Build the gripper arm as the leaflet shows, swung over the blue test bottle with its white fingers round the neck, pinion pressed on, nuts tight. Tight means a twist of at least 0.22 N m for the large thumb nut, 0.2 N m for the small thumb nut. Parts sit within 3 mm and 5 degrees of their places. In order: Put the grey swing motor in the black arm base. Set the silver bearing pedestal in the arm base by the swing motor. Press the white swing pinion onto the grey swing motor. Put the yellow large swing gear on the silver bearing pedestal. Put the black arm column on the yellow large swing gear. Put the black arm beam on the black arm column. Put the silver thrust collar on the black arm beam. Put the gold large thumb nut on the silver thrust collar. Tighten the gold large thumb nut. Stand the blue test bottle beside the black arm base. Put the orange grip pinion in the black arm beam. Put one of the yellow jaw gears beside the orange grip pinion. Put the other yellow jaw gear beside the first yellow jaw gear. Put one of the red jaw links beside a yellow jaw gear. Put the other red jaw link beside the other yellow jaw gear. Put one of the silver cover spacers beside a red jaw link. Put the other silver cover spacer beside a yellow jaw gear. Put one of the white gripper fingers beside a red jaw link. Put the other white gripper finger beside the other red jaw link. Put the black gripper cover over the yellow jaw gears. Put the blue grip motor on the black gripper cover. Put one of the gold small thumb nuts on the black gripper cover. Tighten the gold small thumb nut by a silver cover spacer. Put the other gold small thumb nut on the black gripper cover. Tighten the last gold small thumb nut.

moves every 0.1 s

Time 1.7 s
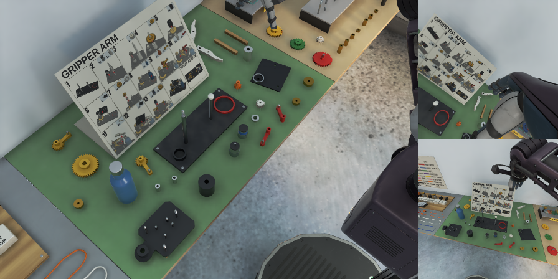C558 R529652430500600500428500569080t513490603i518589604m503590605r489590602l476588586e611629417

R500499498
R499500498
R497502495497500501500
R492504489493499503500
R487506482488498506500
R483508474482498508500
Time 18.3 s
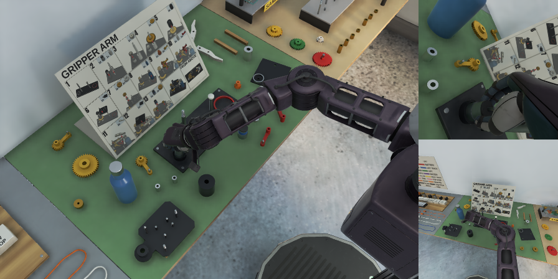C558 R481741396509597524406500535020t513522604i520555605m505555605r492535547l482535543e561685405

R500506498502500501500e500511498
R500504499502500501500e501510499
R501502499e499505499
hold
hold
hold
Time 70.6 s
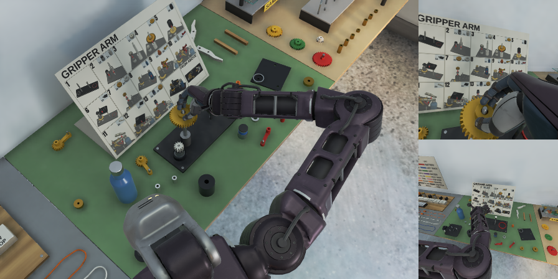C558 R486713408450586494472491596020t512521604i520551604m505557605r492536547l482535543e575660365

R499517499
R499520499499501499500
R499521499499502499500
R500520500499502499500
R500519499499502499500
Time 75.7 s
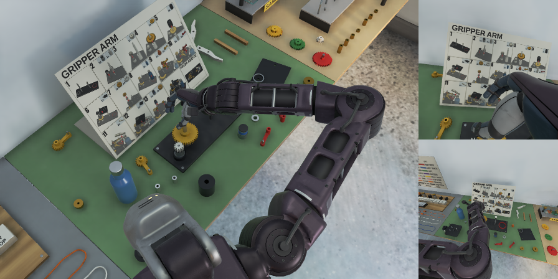C558 R480705396455587480451494587041t512512605i520567605m506567605r492534555l482533550e574656365

R474497452500475500500
R474500452499475500500
R475500454499476501500e481490510
R477500458499480501500
R480501464500485500500
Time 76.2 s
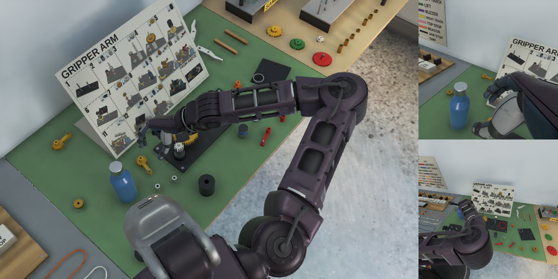C558 R467705372467587463419494559041t512512605i520567605m506567605r492534555l482533550e566652370

R485502472500490500500
R490503480500494500500
R494502488
hold
hold
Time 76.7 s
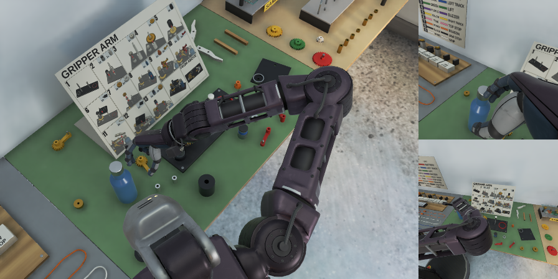C558 R463706363471587460414494550041t512512605i520567605m506567605r492534555l482533550e560651373

hold
B500497500
B500489500
B500477500
B499465500
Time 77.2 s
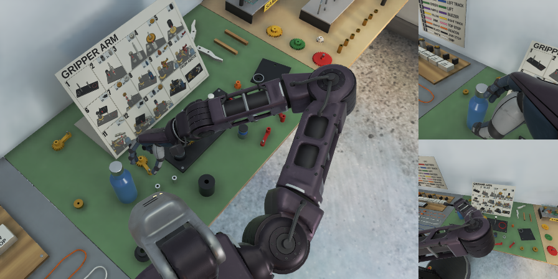C558 R466706365471587460414494550041t512512605i520567605m506567605r492534555l482533550e565651375

B499456500
B499449499
B499444499
B499442500
B499444500
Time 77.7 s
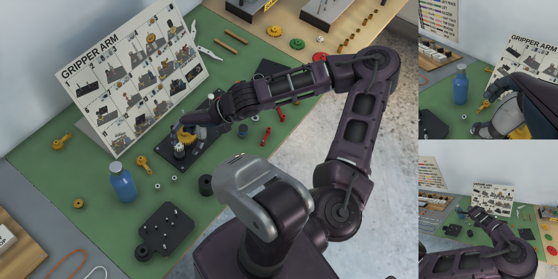C558 R491706378471587460414494550041t512512605i520567605m506567605r492534555l482533550e589651388

B499448500
B500455500
B500463500
B500474499
B499486500
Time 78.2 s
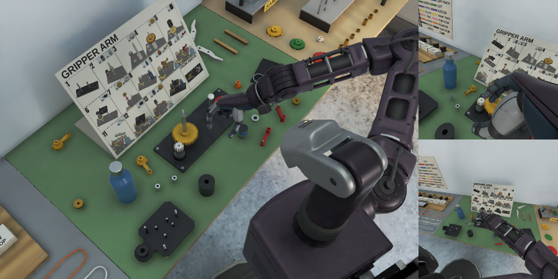C558 R511706390471587460414494550041t512512605i520567605m506567605r492534555l482533550e608651399

hold
hold
hold
hold
hold
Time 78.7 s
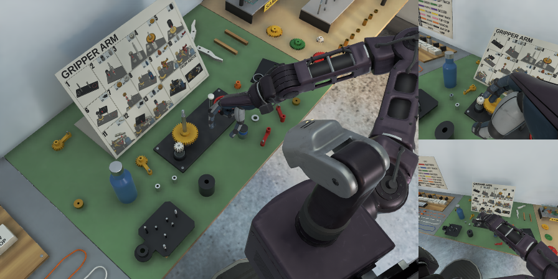C558 R511706389471587460414494550041t512512605i520567605m506567605r492534555l482533550e609651399

hold
hold
R496508493501498499500t500494500i500506500m500506500
R492518487503495498500t500490500i500509500m500509500
R489525483505491496500
